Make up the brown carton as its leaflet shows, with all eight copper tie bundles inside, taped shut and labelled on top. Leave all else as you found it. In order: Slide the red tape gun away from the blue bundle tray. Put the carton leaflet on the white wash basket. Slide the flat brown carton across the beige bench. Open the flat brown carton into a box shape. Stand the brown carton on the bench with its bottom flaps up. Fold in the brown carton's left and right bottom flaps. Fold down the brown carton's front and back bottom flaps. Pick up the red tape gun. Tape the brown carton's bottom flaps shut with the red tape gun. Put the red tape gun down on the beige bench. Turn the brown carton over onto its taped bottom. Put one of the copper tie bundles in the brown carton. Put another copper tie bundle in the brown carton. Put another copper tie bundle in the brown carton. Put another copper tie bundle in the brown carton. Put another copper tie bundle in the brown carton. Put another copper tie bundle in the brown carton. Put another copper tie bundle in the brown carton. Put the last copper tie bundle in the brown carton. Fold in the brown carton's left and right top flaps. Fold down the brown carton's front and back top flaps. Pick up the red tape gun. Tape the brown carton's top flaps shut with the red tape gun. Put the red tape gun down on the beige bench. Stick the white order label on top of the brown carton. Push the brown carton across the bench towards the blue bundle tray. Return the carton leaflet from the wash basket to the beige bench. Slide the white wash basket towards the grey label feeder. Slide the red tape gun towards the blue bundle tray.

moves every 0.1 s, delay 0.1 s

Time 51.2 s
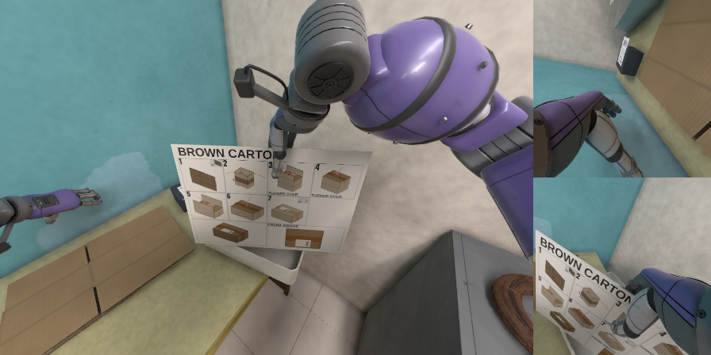C537 R504552328487599496497504600034t515525624i521576625m504571625r488568622e583528305 L346608348454576547431502428096t515512623i521394624m504394626r488393622e385563247

R495501504495503500500t500504500r500501500e493491502
R494501504496503500500t500504500r500502500e493492502
R494500504496503499500t500504500
R495499504496503499500t500504500
R495501504495503499500t500503500
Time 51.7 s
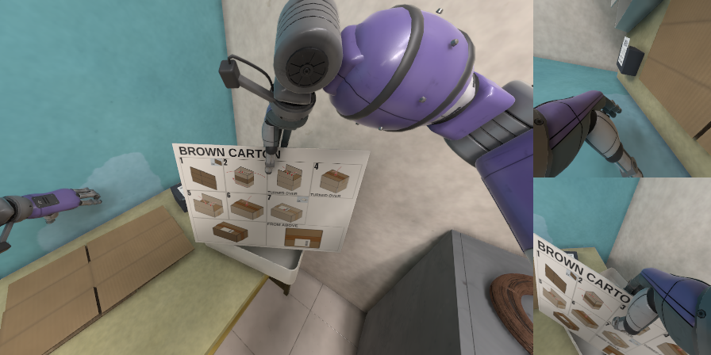C537 R501552330487599490502511599028t515530624i521576625m504572625r488569622e579524307 L346608349454575547431502428096t515512623i521394624m504394626r488393622e385563247

R495501504496503499500t500504500e493493502
R496500503
R498500501499501500500t500503500
Rt500503500
Rt500503500
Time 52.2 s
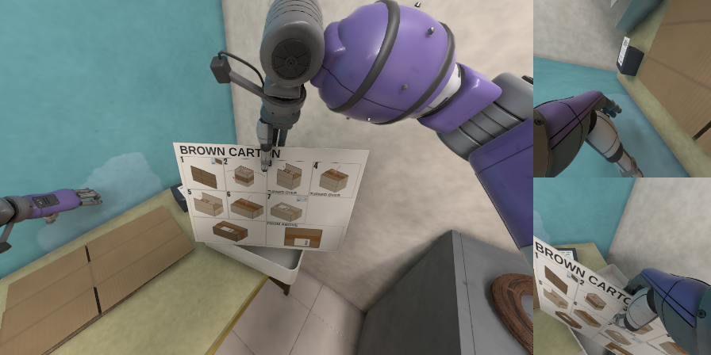C537 R499552331488598485506516598023t515535624i521576625m504572625r488569622e576522308 L346608349454576547431502428096t515512623i521394624m504394626r488393622e386563247

Rt500503500
R500499500t500503500
R500494500t500503500e501492498
R500488500t500504500e501488497
R501484500t500501500
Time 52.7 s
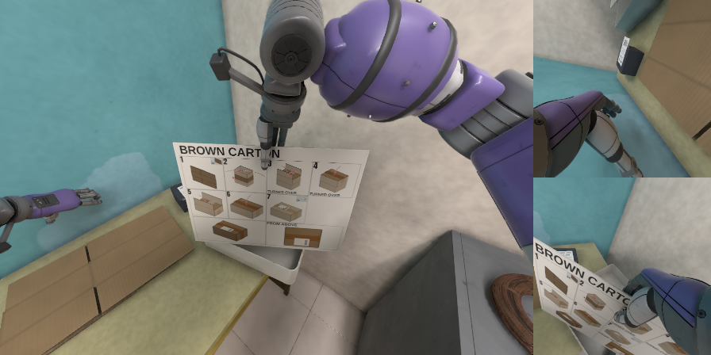C537 R499550331488598484506516598018t515540624i521576625m504572625r488569622e576521307 L346608349454576547431502428096t515512623i521394624m504394626r488393622e386563247

R500485499t500508497i500494499m500496499r500498499
R500485500t502519491i500487498m500492498r500496499e499488498
R500484500t504528485i500481496m500489497r500495499e500482495
R500485500t503524486i500484496m500491497r500496499e500483495
R500484500t503519489r500495499e499489497
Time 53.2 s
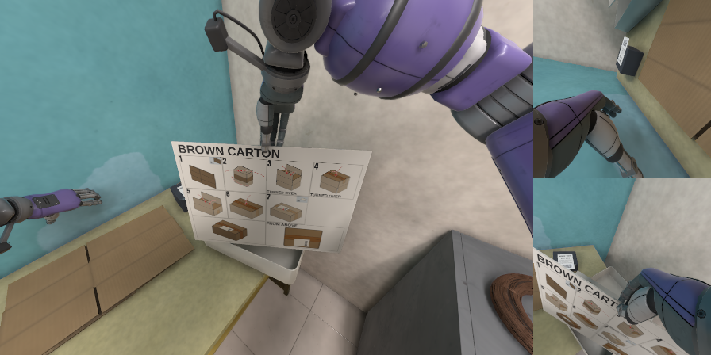C537 R499544331488598484506517598000t516553620i521567624m504567624r487567621e576514306 L346608348454576546431502428096t515512623i521394624m504394626r488393622e386563247

R500491500t502519489i499485496m500492498e498496500
Ri499484495
Rt502519489
Ri500483494m500492497r500498500
hold
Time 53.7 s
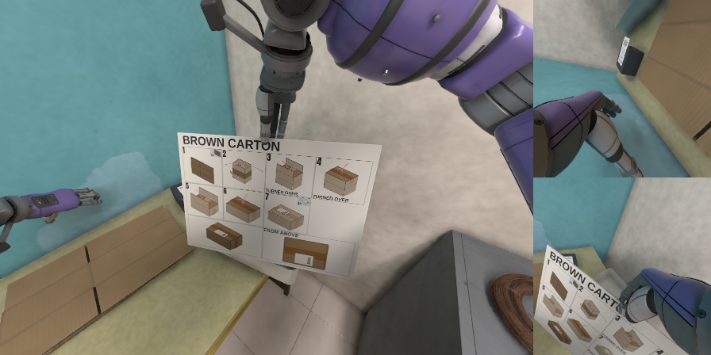C537 R499539331488598484506517598000t517555619i520567625m504565624r487563621e576511305 L346607348454576547431502428096t515512623i521394624m504394626r488393622e385563247

hold
R501500508500501500500
R502501517500503500500
R503503521500504500500
R503503521500504501500
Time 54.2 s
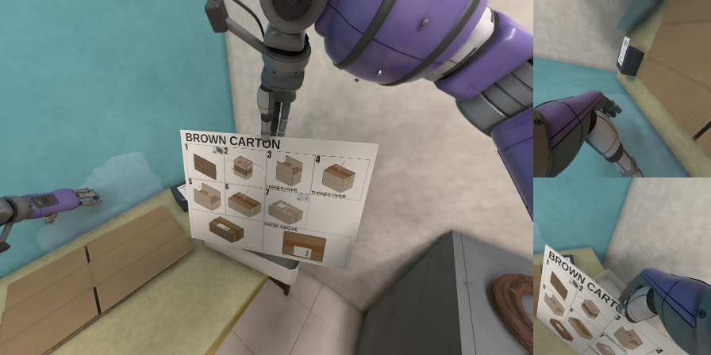C537 R500540335488598485509516598000t517554620i521567624m503564624r487563621e575511305 L346607348454576547431502428096t515512623i521394624m504394626r488393622e385563247

R502502521501504501500
R502501521501504501500
R502502521501504500500t501520489m501492497
R503502520500504500500
R503502520500504500500
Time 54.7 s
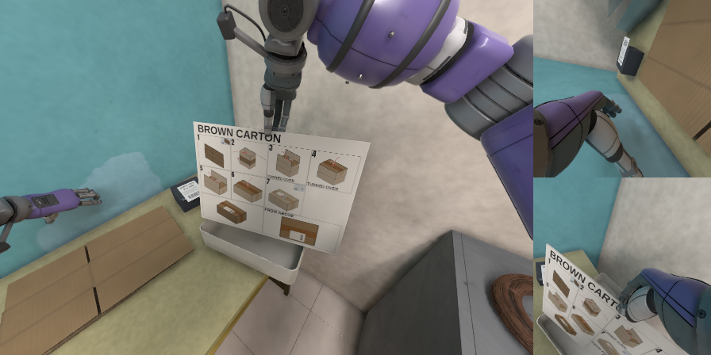C537 R501541346486598486516516597000t517554620i521567625m504565625r487563621e573513306 L346607348454576547431502428096t515512623i521394624m504394626r488393622e385563247

R503502521501504501500
R502502521501504501500
R502502520500504501500
R502502520500504500500t500520487r501498499
R503502520501504500500
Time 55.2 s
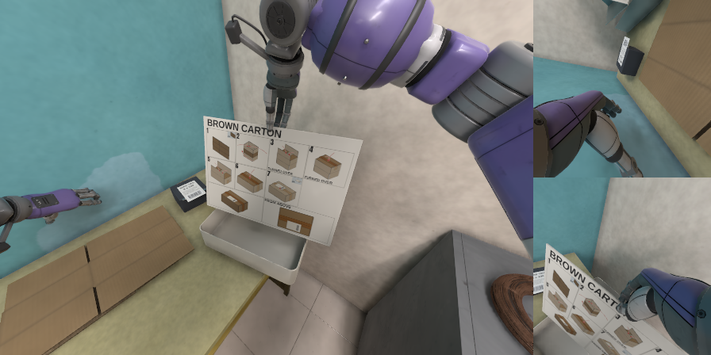C537 R502542357483598487522516596000t517554621i521567625m504565625r487563621e571514308 L346608348454576547431502428096t515512623i521394624m504394626r488393622e385563247

R502503519501503501500
R503504517500503501500
R503506514499503501500
R502506511
R502507509499501501500
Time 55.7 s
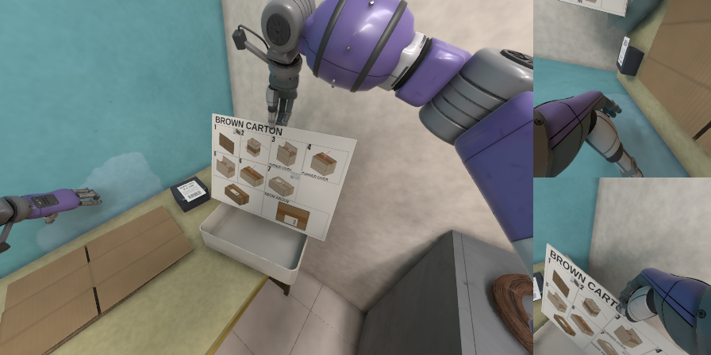C537 R504545365482598488527517595000t517555620i521567625m504565625r488563621e568515309 L346608348454576546431502428096t515512623i521394624m504394626r488393622e385563247

R503508508498500501500
R504509507497500501500
R504510508496500501500
R505511509495500502500t499519489i499482494m500491496
R505510511495500503500
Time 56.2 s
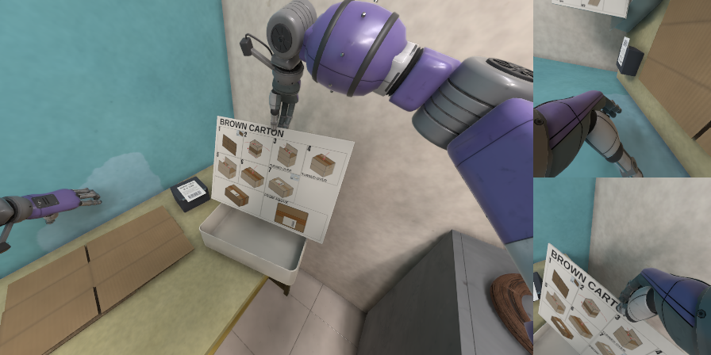C537 R505549370480597484527521594000t517555620i521567625m504565625r488563621e566517310 L346608348454576546431502428096t515512623i521394624m504394626r488393622e385563247

R506507511495500503500
R506506511495500502500
R506506512495500502500
R505505512496500502500
R503503507
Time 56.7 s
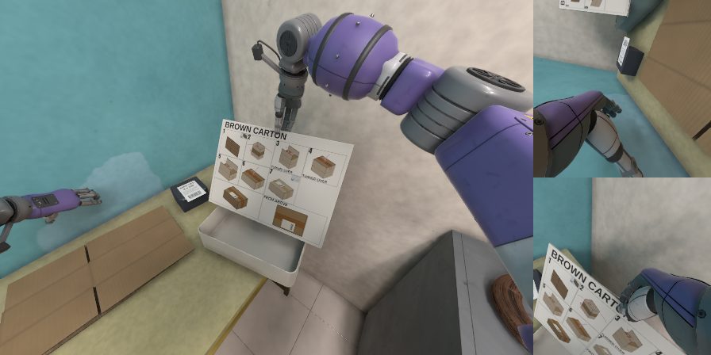C537 R508552375476594475526531591000t516555620i520567624m504564624r488563621e564520311 L346608348454576547431502428096t515512623i521394624m504394626r488393622e385563247

hold
hold
R501502501
R500500501
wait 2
R500500500
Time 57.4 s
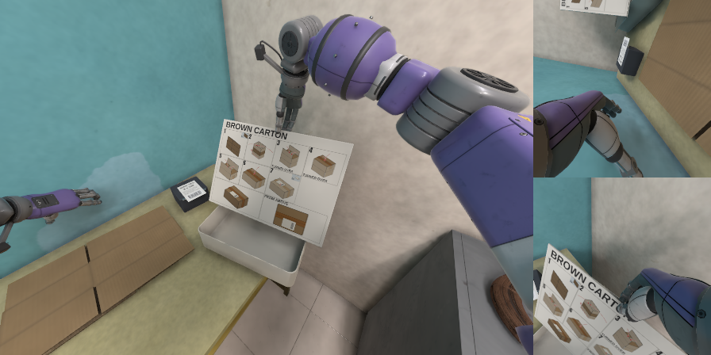C537 R508552377475593474526532591000t516555620i520567624m504564624r488562621e563520312 L346608348454576547431502428096t515512623i521394624m504394626r488393622e385563247

Rt500517490i501485495m501493497r500499500
Rt500507497i500494499m500497499
Rt500499500i499500500m500501500r500501500
Ri499501500
R500501500t500498500i500502500m500502500r500502500
Rt500498500i500502500m500502500r500503500
Rt499494501i500504500m500504500r500505500
Rt499476502i501510500m500510500r500510500
Rt499470503i501512500m500511500r500511500
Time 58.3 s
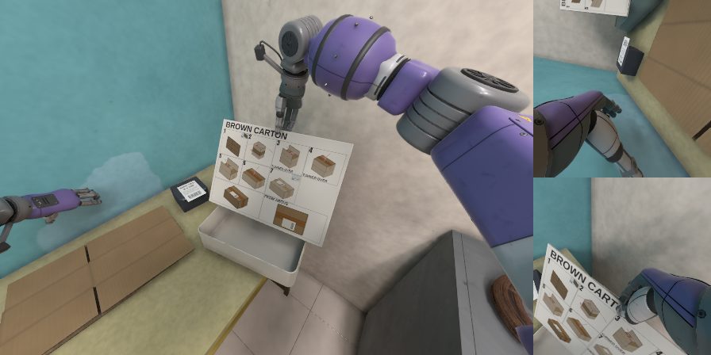C537 R508553377475593474526532591004t516550621i520571625m504568625r488567621e563520311 L346608348454576547431502428096t515512623i521394624m504394626r488393622e385563247

Ri501508500m500507500r500507500
Ri501502500m500501500r500501500
Ri500498500m500497500
Rt500498500i500496500
Ri500496500
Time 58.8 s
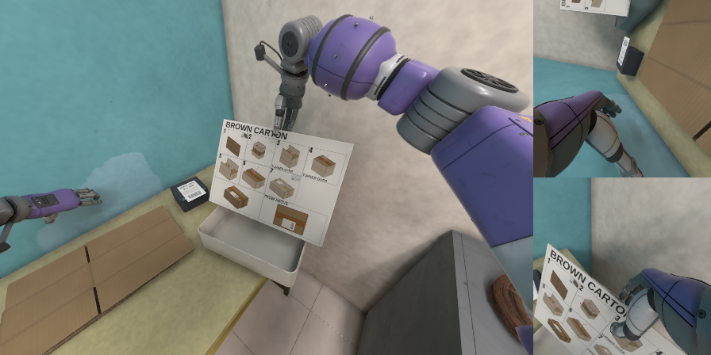C537 R509553377475593474526532591043t515521624i521581625m504577625r488575621e563520311 L346607348454576547431502428096t515512623i521394624m504394626r488393622e385563247

Ri500496500
Ri500496500
hold
hold
R500499500
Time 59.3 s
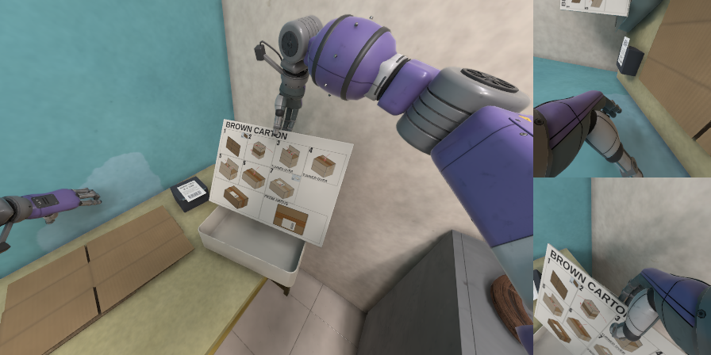C537 R508553377475593474526532591040t515520624i521575625m504575625r488575621e563520311 L346608348454576547431502428096t515512623i521394624m504394626r488393622e385563247

R502494504
R504486508
R505478509503500499500
R503474506506500497500
R500474500509499495500
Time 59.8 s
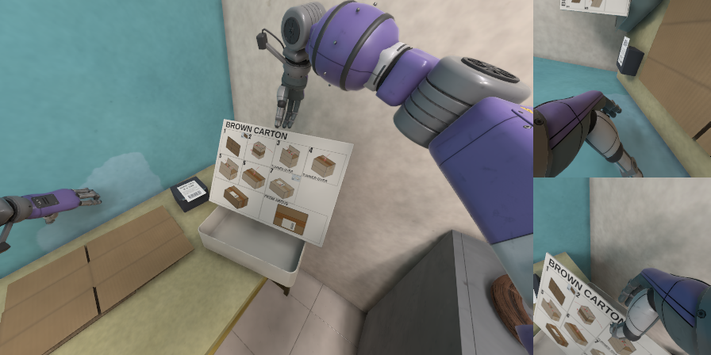C537 R510546379476594477526530592040t515520624i521574625m504575625r488575621e560517311 L346608348454576547431502428096t515512623i521394624m504394626r488393622e385563247

R496474493511498494500
R491479484510495494500
R485485474508491494500
R479492464505488495500
R474498456501485496500
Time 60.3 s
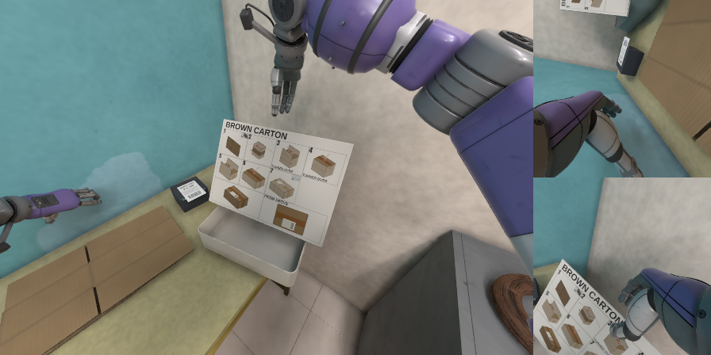C537 R506536372487599491519512597040t515520624i521574625m504575625r488575621e563511309 L346608348454576547431502428096t515512623i521394624m504394626r488393622e385563247

R472503452498483496500
R470505449497482496500
R470506449497482496500
R469506447496482496500
R469506447496482496500
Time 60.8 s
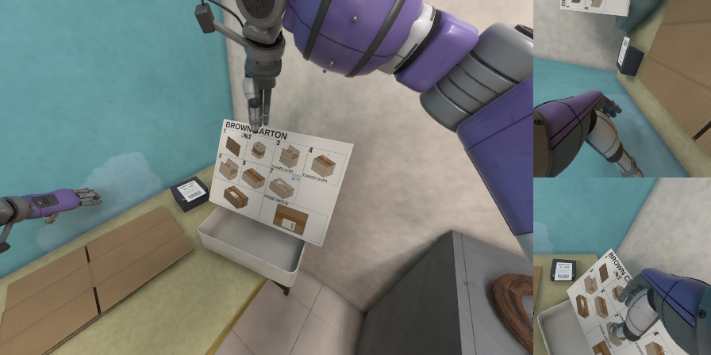C537 R493537350497599487494513599040t515520624i521574625m504575625r488575621e565510308 L346608348454576547431502428096t515512623i521394624m504394626r488393622e385563247

R470506450496483497500
R479504465497488498500
hold
R499501498
R501500501500500500500
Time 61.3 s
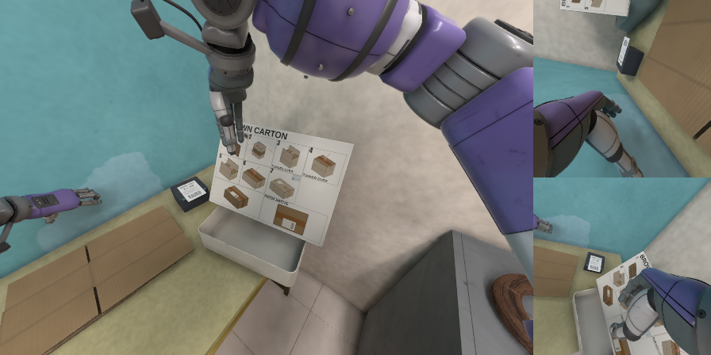C537 R482540330505598483472518594040t515520624i521574625m504575625r488575621e559509309 L346608348454576547431502428096t515512623i521394624m504394626r488393622e385563247

hold
hold
hold
hold
R500500501
hold
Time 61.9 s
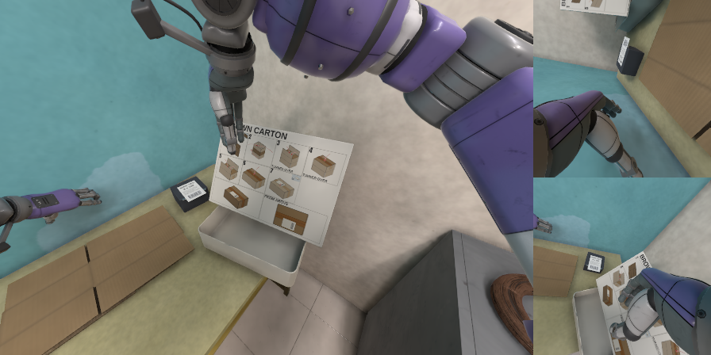C537 R482540330505598483472518594040t515520624i521574625m504575625r488575621e559509309 L346608348454576547431502428096t515512623i521394624m504394626r488393622e385563247

hold
hold
R499503500 L500504500e501505501
R499512502499500500500e498515508 L501514500499500500500e503520502
R499522503498500500500e497529514 L501525499498500500500e504537502
R500526502e496536517 L500527499e502544501
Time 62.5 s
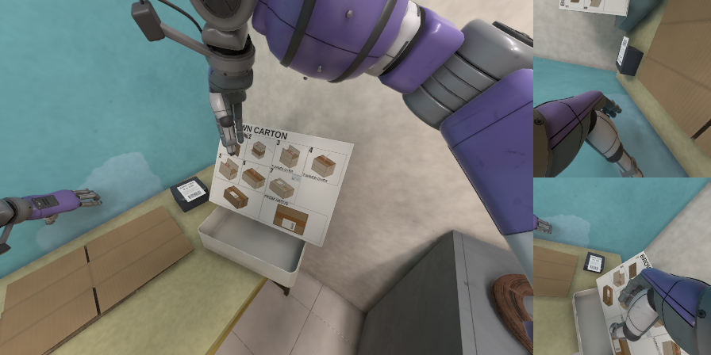C537 R482540330505598483472518594040t515520624i521574625m504575625r488575621e559510310 L346609348454576546431502428096t515512623i521394624m504394626r488393622e386565247

R501516499e496529514 L499515501e500539500
R501506496502500500500e497518508 L499504501502500500500e501528501
R500499496502500500500e497507504 L500496501502500500500e502515502
R500496498 L499494501e502504501
L500499501
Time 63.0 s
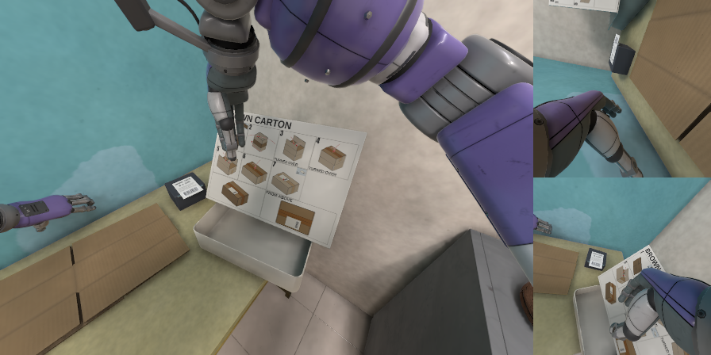C537 R483538322505598483472518594040t515520624i521574625m504575625r488575621e559513309 L348606341454576546431502428096t515512623i521394624m504394626r488393622e388572240

hold
hold
L501513499
L502525498501499500500
L502533498
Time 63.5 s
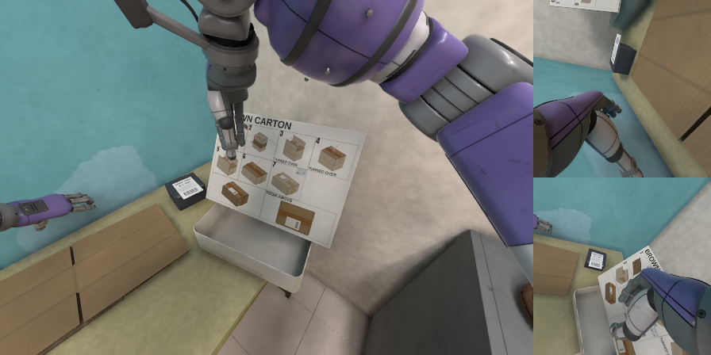C537 R483538322505598483472518594040t515520624i521574625m504575625r488575621e559513309 L348606341454576547431502428096t515512623i521394624m504394626r488393622e389572241

L502531499501499500500
L502531499501499500500
L502529499501498501500
L501519499501499501500
hold
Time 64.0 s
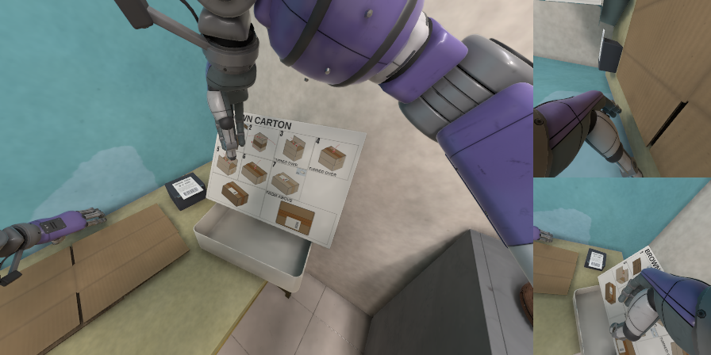C537 R483538322505598483472518594040t515520624i521574625m504575625r488575621e559513309 L349623340453575547433504426096t515512623i521394624m504394626r488393622e393578241

hold
hold
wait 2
L499501498
hold
L499500498
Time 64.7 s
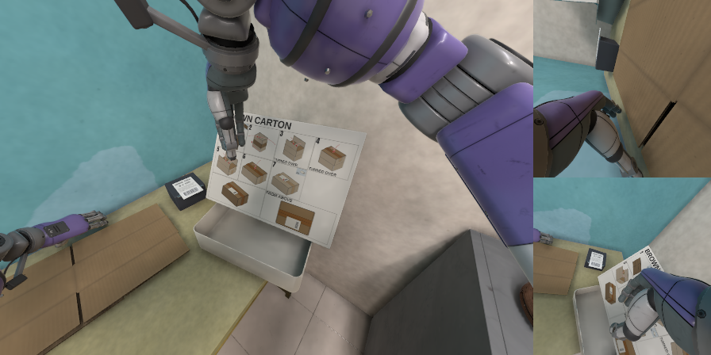C537 R483538322505598483472518594040t515520624i521574625m504575625r488575621e559513309 L349625340452574547433504426096t515512623i521394624m504394626r488393622e394579241

hold
hold
hold
L500502500
L500504500
L501505500
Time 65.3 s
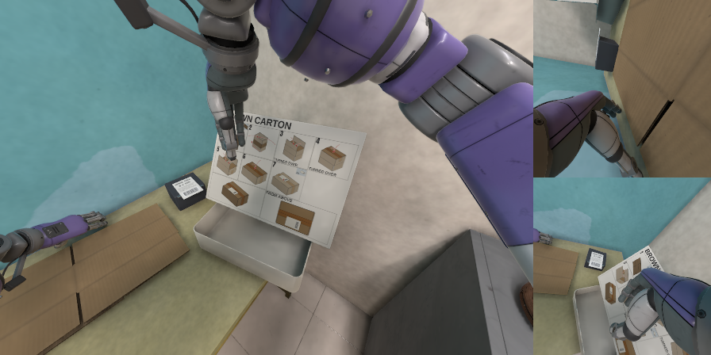C537 R483538322505598483472518594040t515520624i521574625m504575625r488575621e559513309 L348625339452574547433504426096t515512623i521394624m504394626r488393622e394579241

L500505500
L500506500
L500505500
L500505500
L500506500
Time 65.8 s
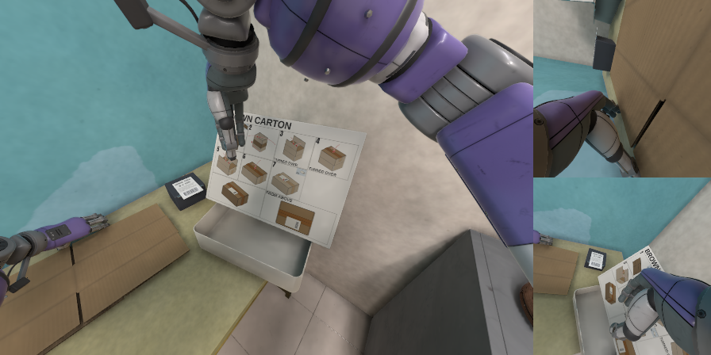C537 R483538322505598483472518594040t515520624i521574625m504575625r488575621e559513309 L349628339452574547433504426096t515512623i521394624m504394626r488393622e395580241

L500506500
L500499500
Lt502500500
Lt503500500i502501500
Lt501500500i501500500
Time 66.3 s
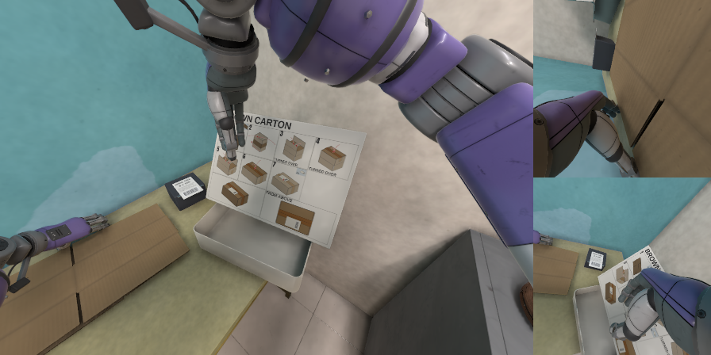C537 R483538322505598483472518594040t515520624i521574625m504575625r488575621e559513309 L348628339452574547433504426096t514512623i521394624m504394626r488393622e395580241

Lt501500500
hold
Lt501500500i500501500
L503500498500500499500
L506499496499500499500
L510499493498501498500
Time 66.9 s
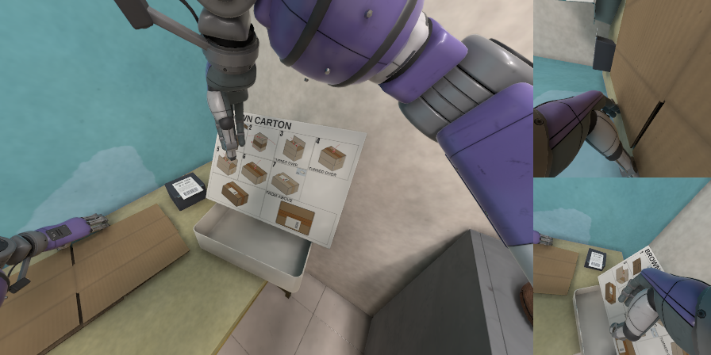C537 R483538322505598483472518594040t515520624i521574625m504575625r488575621e559513308 L349628339453575547433504426096t515513623i521395624m504394626r488393622e395580241

L513499491498501497500t502499500
L515500487497502497500t500499500
L517500484496502496500
L520499482495502495500
L521499481495503495500
